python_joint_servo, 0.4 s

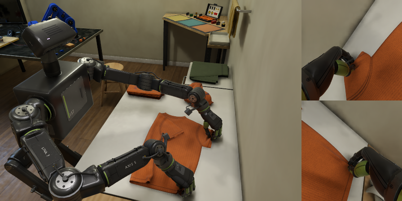R joints 77 35 -82 86 47 -67 58, 615 -162 16, 1 -1 -100, 100 -1 1, 1, tips 16 42 122, 21 57 125, 4 59 125, -12 54 122, -28 56 109. L joints 72 18 -60 47 61 -58 -2, 706 153 16, 1 2 -100, -91 42 0, 0, tips 16 -44 122, 21 -58 125, 4 -56 124, -12 -53 121, -28 -55 109. Torso joints 322. Base. Camera 649 -694 776, -23 80 -56, 96 27 -2
right.servo_j([1.337, 0.618, -1.437, 1.509, 0.828, -1.167, 1.008])
right.gripper.move(0.001)
right.move_thumb(0.016, 0.042, 0.122)
right.move_index(0.021, 0.057, 0.125)
right.move_middle(0.004, 0.059, 0.125)
right.move_ring(-0.012, 0.054, 0.122)
right.move_little(-0.028, 0.056, 0.109)
left.servo_j([1.259, 0.319, -1.039, 0.819, 1.058, -1.013, -0.042])
left.gripper.move(0.000)
left.move_thumb(0.016, -0.044, 0.122)
left.move_index(0.021, -0.058, 0.125)
left.move_middle(0.004, -0.056, 0.124)
left.move_ring(-0.012, -0.053, 0.121)
left.move_little(-0.028, -0.055, 0.109)
torso.move(0.322)
base.move(0.000, 0.000, 0.000)

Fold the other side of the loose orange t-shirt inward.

right.servo_j([1.355, 0.627, -1.425, 1.530, 0.844, -1.193, 1.002])
right.gripper.move(0.000)
right.move_thumb(0.017, 0.056, 0.117)
right.move_index(0.020, 0.047, 0.122)
right.move_middle(0.004, 0.053, 0.123)
right.move_ring(-0.012, 0.053, 0.122)
right.move_little(-0.028, 0.055, 0.109)
left.servo_j([1.278, 0.352, -1.031, 0.901, 1.051, -1.071, 0.003])
left.move_thumb(0.017, -0.055, 0.117)
left.move_index(0.021, -0.048, 0.122)
left.move_middle(0.004, -0.052, 0.123)
left.move_little(-0.028, -0.054, 0.109)
